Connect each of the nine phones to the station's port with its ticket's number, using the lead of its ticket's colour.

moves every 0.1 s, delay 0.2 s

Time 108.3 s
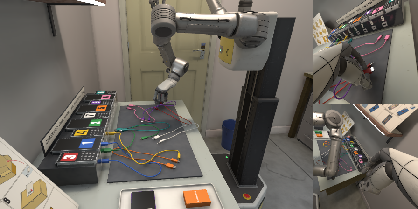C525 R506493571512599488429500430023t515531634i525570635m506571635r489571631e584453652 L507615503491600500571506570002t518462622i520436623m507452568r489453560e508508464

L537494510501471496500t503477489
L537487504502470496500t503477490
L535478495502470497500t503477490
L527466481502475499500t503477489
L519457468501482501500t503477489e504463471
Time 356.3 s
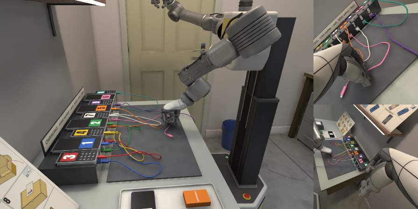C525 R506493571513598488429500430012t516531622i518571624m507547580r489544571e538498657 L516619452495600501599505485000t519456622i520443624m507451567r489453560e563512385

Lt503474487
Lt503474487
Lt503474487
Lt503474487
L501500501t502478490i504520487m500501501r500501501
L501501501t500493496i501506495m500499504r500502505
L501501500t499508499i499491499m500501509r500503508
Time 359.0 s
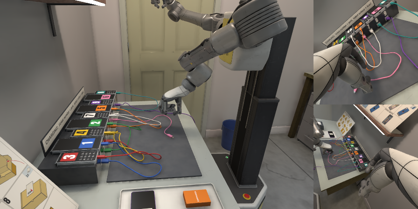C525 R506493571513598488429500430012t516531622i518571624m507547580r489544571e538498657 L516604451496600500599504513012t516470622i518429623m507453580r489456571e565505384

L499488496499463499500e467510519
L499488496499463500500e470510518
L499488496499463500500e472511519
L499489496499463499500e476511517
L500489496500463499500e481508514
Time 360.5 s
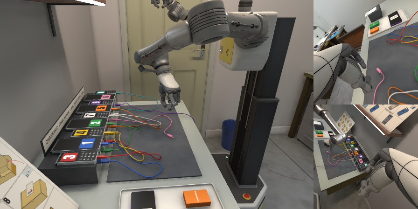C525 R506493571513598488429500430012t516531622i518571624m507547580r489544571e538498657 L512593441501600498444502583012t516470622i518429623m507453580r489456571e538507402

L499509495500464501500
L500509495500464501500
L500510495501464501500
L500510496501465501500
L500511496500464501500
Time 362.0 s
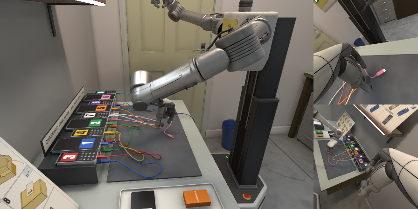C525 R506493571513598488429500430012t516531622i518571624m507547580r489544571e538498657 L510608434501600500428501430012t516470622i518429623m507453580r489456571e557522387

hold
L505507497500500499500
L509515493500499497500t500495499i500505499m500500499r500500499
L510521492500499497500t500499500i500501500m499499500r500500501
L508522493500500497500t500497499i500503499r499500500
L506519497t500500501i500500501r500500501
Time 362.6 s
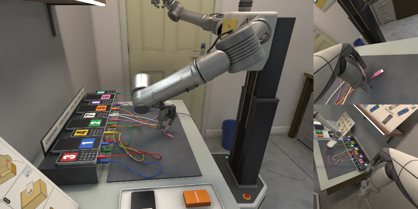C525 R506493571513598488429500430012t516531622i518571624m507547580r489544571e538498657 L512611433502600500428502430011t517469622i518430623m507453580r489456571e557523387

L503514499m500500501
L502507501
hold
hold
hold
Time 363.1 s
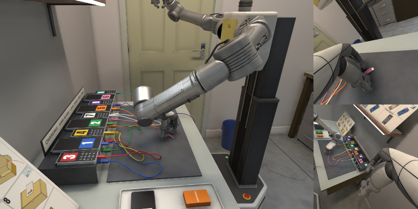C525 R506493571513598488429500430012t516531622i518571624m507547580r489544571e538498657 L514620431505600501429504430009t517467622i518431624m507453580r489456572e557528388

Lt500498500i500502500
Lt501495500i501505500
hold
L501500500t501495500i501506500
Lt501495500i500506500
Lt501495500
Lt500496498i500505497r500500499
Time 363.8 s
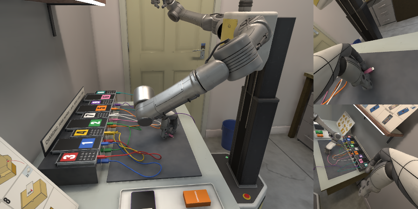C525 R506493571513598488429500430012t516531622i518571624m507547580r489544571e538498657 L514620431505600501428504430002t517463622i519435624m507453580r489456572e557528388

Lt501487494i502514492m500500497r500500497
L500501500t502479490i504521487
Lt503477489i505522486m500500496r500500497
Lt502477489m500500497r500500497
Lt502477490i504522487m500500497r500500497
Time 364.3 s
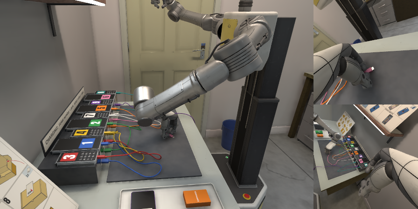C525 R506493571513598488429500430012t516531622i518571624m507547580r489544571e538498657 L514620431505600501428504430000t518460622i519438623m507453578r489456569e557528388

L501500500t502477489m500500497r500500497
Lt502477489m500500497r500499497
Lt502477489m500500497r500499497
L501496501t502477489m500500497r500499497
L501492501t502477489m500500497
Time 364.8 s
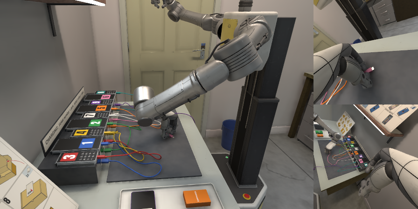C525 R506493571513598488429500430012t516531622i518571624m507547580r489544571e538498657 L514620431505600501428504430000t518460622i519438623m507453573r489456564e557528388

L501486500t502477489m500499497r500499498
L501484500t502477489
L501489500t502477489r499499499
Lt502477489m500499499
L501499501t502477489
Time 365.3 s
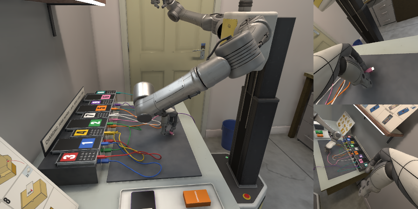C525 R506493571513598488429500430012t516531622i518571624m507547580r489544571e538498657 L514616431505600500428504430000t518460622i519438623m507452568r489454561e558526387

L501499501t502477489r500499500
L500497502500501500500t502477489
L497487506500507500500t502477489
L492476512500515501500t502477489
L487463518499523501500t502477489
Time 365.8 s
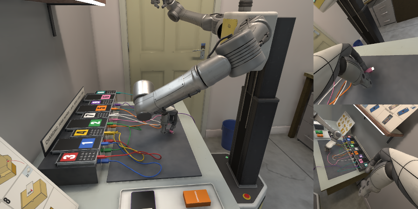C525 R506493571513598488429500430012t516531622i518571624m507547580r489544571e538498657 L514615431505600501428504431000t518460622i519438623m507451567r489453560e558525387

L484455522499528501500t502477489
L483451524499531501500t502477489e467479523
L482451525499532501500t502477489
L480456527499532500500t502477489
L477464531499533500500t502477489
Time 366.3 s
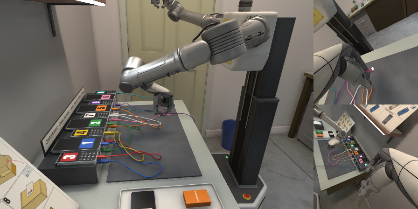C525 R506493571513598488429501430012t516531622i518571624m507547580r489544571e538498657 L506596440503600499406502466000t518460622i519438623m507451567r489453560e546517394

L472477537500533501500t502477489e459481546
L468488542500532501500t502477489e457475556
L465495544500532501500t502477489e460472563
L465498545500532502500t502477489e465475566
L465499545500532502500t502477489e472486563
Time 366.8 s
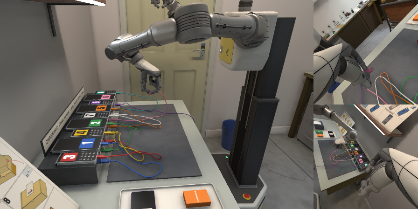C525 R506493571513598488429501430012t516531622i518571624m507547580r489544571e538498657 L492580457500600498403501525000t518460622i519438623m507451567r489453560e527506415

L465499543501532502500t502477489e477496559
L467505541501533502500t502477489
L469512539501533502500t502477489
L473524534502533502500t501477489
L477535528502532501500t501477489
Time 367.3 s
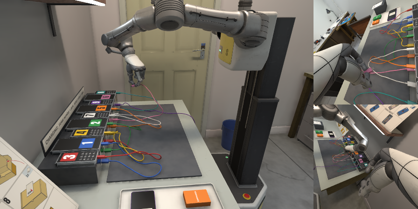C525 R506493571513598488429500430012t516531622i518571624m507547580r489544571e538498657 L472581481498600499434499576000t518460622i519438623m507451567r489453560e513499446

L480542521502529501500t501477489
L481542516502524502500t501477489
L482530508501514502500t501477489
L484517500t501477489
L490507497t501477489
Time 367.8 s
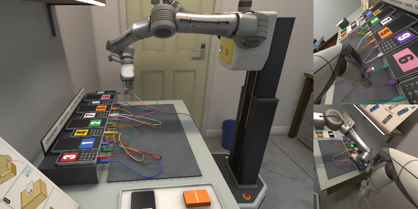C525 R506493571513598488429500430012t516531622i518571624m507547580r489544571e538498657 L459598496498600503483497599000t518460622i519438623m507451567r489453560e508509464

Lt501477489
Lt501477489
Lt501477489
Lt501477489
Lt501476489
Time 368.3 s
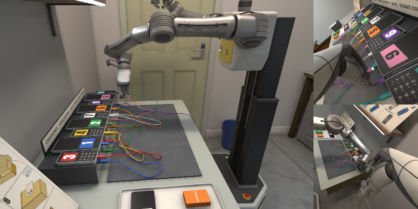C525 R506493571513598488429500430012t516531622i518571624m507547580r489544571e538498657 L454603496497600503487496599000t518460622i519438623m507451567r489453560e508513467

Lt501476489
Lt501477489
Lt501477488
L501499498t501477488
Lt501477489
Lt501477489
Lt501477489
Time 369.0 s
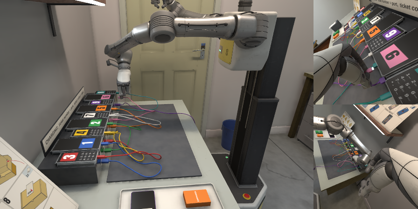C525 R506493571513598488429500430012t516531622i518571624m507547580r489544571e538498657 L454603496497600503487496599000t518460622i519438623m507451567r489453560e508513466

L499499498t501477489
L497499497t501477489
L496499496500501501500t501477489
L496499497t501476489
L497499498t501476489
L498499499t501477488
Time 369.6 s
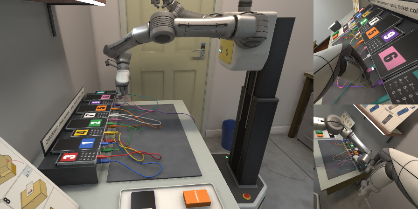C525 R506493571513598488429500430012t516531622i518571624m507547580r489544571e538498657 L452603495497600503488496599000t518460622i519438623m507451567r489453560e508513467

L499499499t501477488
L499499499t501477488
L498499499t501477489
L497499499t501477489
L497499498t501477488
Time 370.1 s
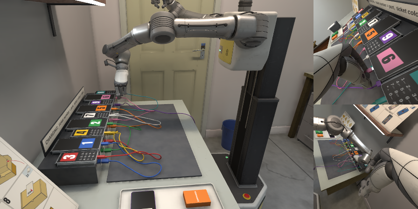C525 R506493571513598488429500430012t516531622i518571624m507547580r489544571e538498657 L451603495497600503488496599000t518460622i519438623m507451567r489453560e508514467

L496500498t501477488
L495500498t501477488
L501500499t500477489
Lt500477489
Lt500477489
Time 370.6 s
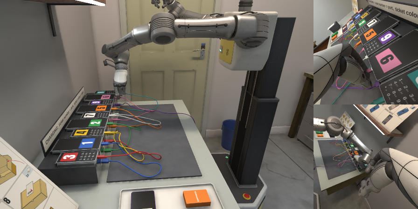C525 R507493571513598488429500430012t516531622i518571624m507547580r489544571e538498657 L450603495497600503488496599000t518460622i519438623m507451567r489453560e508515469

Lt500477489
Lt500477489
Lt500477488i504521487
Lt500477488
L499499498t500477489
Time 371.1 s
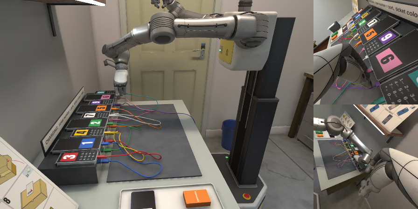C525 R506493571513598488429500430012t516531622i518571624m507547580r489544571e538498657 L450603495496600503488496599000t518460622i519438623m507451567r489453560e508514468

L497499498t500477489
L496499499t500477489
L495499499t500477489
L493499498t500477489
L493500498t500477489
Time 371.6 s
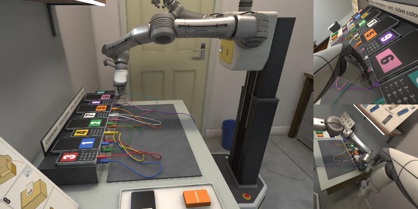C525 R507493571512598488429500430012t516531622i518571624m507547580r489544571e538498657 L450603494497600503488496599000t518460622i520438623m507451567r489453560e508515468

Lt500477489
Lt500477489
Lt500477489
Lt500477489
Lt500482492i502517491
L499500498t500494498i501506498
L501500498t500501500i499500500
L501500498i499499500
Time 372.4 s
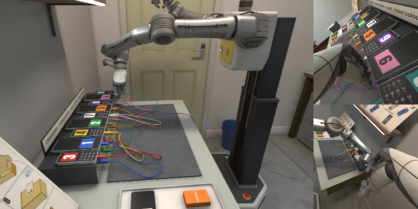C525 R507493571513598488429500430012t516531622i518571624m507547580r489544571e538498657 L449603495497600503488496599000t518460622i521438623m507451567r489453560e508515469

hold
Lt500500499i500499500
Lt500502500i500497500
Lt499505500i499494500m500501504r500501503
Lt499505500i499496500m500502507r500503507
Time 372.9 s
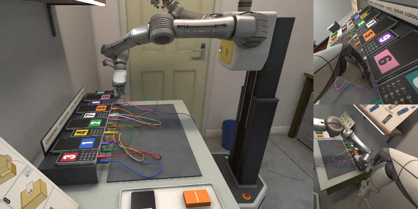C525 R506493571513598488429500430012t516531622i518571624m507547580r489544571e538498657 L449603494496600503488496599003t518462622i520436624m507451567r489453560e508515469

L502498499i499498500m500502508r501503507
L506490500i499500500m500501507r501502506
L512480500t500500501m500500505r500500504
L525475499m500500504r500500503
L539475497500502500500
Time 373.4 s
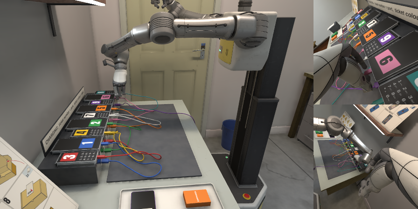C525 R506493571513598488429500430012t516531622i518571624m507547580r489544571e538498657 L450602494496600503488496599009t517468622i519431624m507453576r489456568e508513468

L550482493500504499500
L555491490499505498500
L539498491499504498500
L517499495
hold
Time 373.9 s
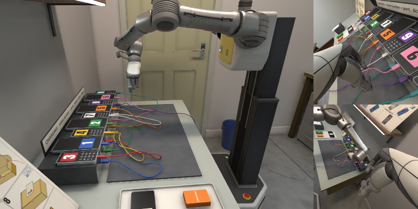C525 R506493571513598488429500430012t516531622i518571624m507547580r489544571e538498657 L470592493496600503493497600009t517468623i518431624m507454580r489456571e511500454

hold
L525500495499502499500t501498500i500501500
L550500489499505500500t500498499
L561499486499507500500t501493498i501506498m500499499r500500499
L560499486498507499500t500498500i500502500m500499500r500500501
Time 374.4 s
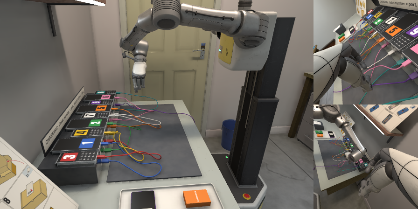C525 R506493571513598488429500430012t516531622i518571624m507547580r489544571e538498657 L478592491498600502496498600009t517467623i518431624m507454580r489456571e512498451

L559499488498506498500t500497500i500503499r499500500e504493492
L559500488498506498500t500501501i500500501r500500501
L559500488498506499500
L559501488498506499500
L558508488498506498500t500501500
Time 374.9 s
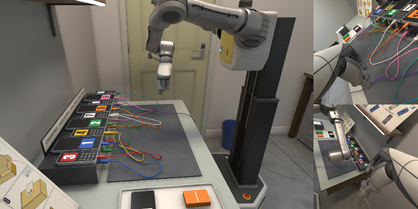C525 R506493571513598488429500430012t516531622i518571624m507547580r489544571e538498657 L509592485498600500508500600003t517463622i519435623m507453580r489456571e515493443

L554518488498507498500
L543533490498506499500e489536520
L531545493499505499500e489544520
L517547496499503499500
L507542497
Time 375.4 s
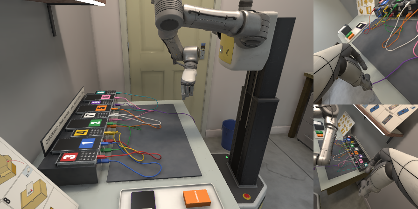C525 R506493571513598488429500430012t516531622i518571624m507547580r489544571e538498657 L537600479498600497520503598004t517464622i519435624m507453580r489456572e512502448

L502532497
L501521498
L501510499
hold
L501499499
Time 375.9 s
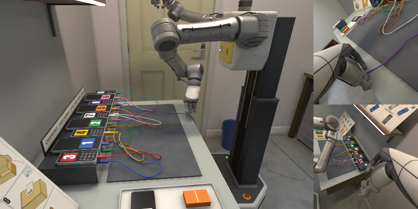C525 R506493571513598488429500430012t516531622i518571624m507547580r489544571e538498657 L541620478499600496523504597004t517464622i519435624m507453580r489456572e510521453

hold
Lt500498500i500502500
L501500499t501495500i500505500
Li500505500
L501501500t501495500i501506500
Lt501495500i501506500
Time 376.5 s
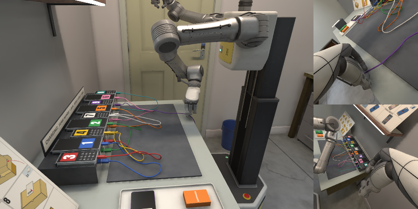C525 R506493571513598488429500430012t516531622i518571624m507547580r489544571e538498657 L541620478499600496523504597000t518461622i519438624m507453580r489456572e510521453

Lt501495500i501506499
L501498499t501494500i501506499
L501495499t500498499i500503498
L500492499t502488495i502512493m500500499r500500498
L498488499t503479490i504521487m500500496r500500497
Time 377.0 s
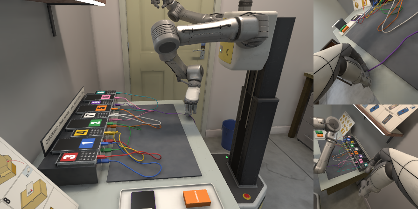C525 R506493571513598488429500430012t516531622i518571624m507547580r489544571e538498657 L541620478499600496523504597000t518457624i520441626m507453580r489456572e510522453

L497486499t504473486i506526482r500500497
L499490499t503474486m500500497r500500497
Lt503476487i505523484m500500497r500500497
L501499499t503477488m500500497r500500497
Lt503477487m500500497r500500497
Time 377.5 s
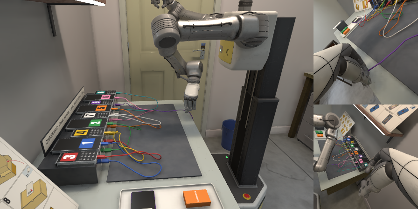C525 R506493571513598488429500430012t516531622i518571624m507547580r489544571e538498657 L540615478499600496523504597000t519454622i520444624m507453576r489456568e510517452

L500497499t503476487m500500497r500499497
L498487498501499500500t503476487m500500497r500499497
L496475497503499500500t503476487m500500497r500499497
L493466494503500499500t503476487m500500497
L489463491502501499500t503476487m500499498r500499498
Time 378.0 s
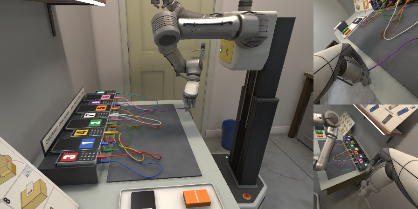C525 R506493571513598488429500430012t516531622i518571624m507547580r489544571e538498657 L539611477499600497522503598000t519454622i520444624m507452571r489455563e510514450

L485465486501505500500t503476487m500499498
L483469481501510500500t503476487r499498499
L483478477500517500500t503476487
L485488476500524500500t503476487e522471472
L486495477500527500500t503476487
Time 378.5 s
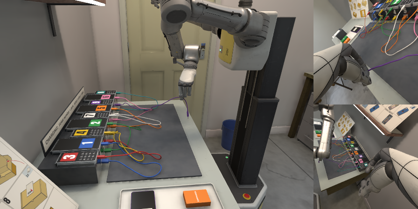C525 R506493571513598488429500430012t516531622i518571624m507547580r489544571e538498657 L531594471500600501532499595000t519454622i520444624m507451568r489454560e517493436

L488499478500528501500t503476487
L489502479499528501500t503476487
L490503480499528501500t503476487
L490503481500528501500t503476487e535495459
L490503481500527501500t503476487e545502449
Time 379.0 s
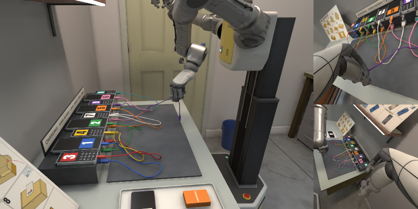C525 R506493571513598488429500430012t516531622i518571624m507547580r489544571e538498657 L524593459501600500574500567000t519454622i520444624m507451567r488453560e530482420

L491503480500526500500t503476487e551506449
L492502482500524500500t503476487e551508456
L495501489501515501500t503476487
L498500496t503476487
Lt503477487
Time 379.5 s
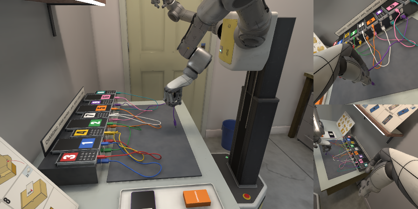C525 R506493571513598488429500430012t516531622i518571624m507547580r489544571e538498657 L519594449501600500596499526000t519454622i520444624m507451567r488453560e553483397

Lt503477487
Lt503476487
Lt503476487
Lt503476487
Lt503477487
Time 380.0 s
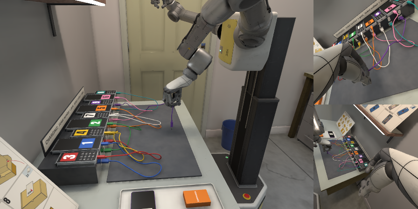C525 R506493571513598488429500430012t516531622i518571624m507547580r489544571e538498657 L518594449500600500597500525000t519454622i520444624m507451567r488453560e557483394

L501499501t503477487
Lt503476487
Lt503476487
Lt503476487
L502505502500502500500t503477487
L502515505499506500500t503477487e491517499
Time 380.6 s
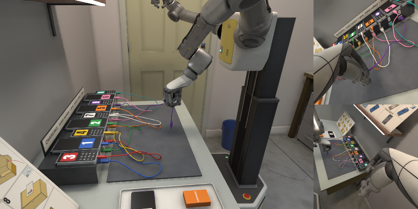C525 R506493571513598488429500430012t516531622i518571624m507547580r489544571e538498657 L518594449500600501597500525000t519454622i520444624m507451567r488453560e557483394

L501523509499507500500t503476487e488528496
L502525512500507501500t503476487e485532500
L503524516500506501500t503477487e480528505
L503524517500505501500t503477487e477525509
L503524517500504502500t503477487e475526513
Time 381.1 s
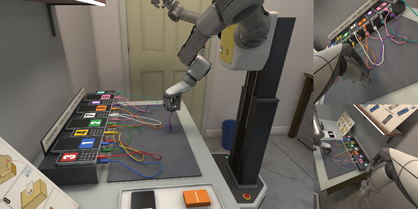C525 R506493571513598488429500430012t516531622i518571624m507547580r489544571e538498657 L518603453500600499599500516000t519454622i520444624m507451567r488453560e552493394

L503525516500503503500t503477487
L503523514500503503500t503477487
L502520512t503477487e493530502
L502514508500501502500t503477487e503529495
Lt503477487e504517495
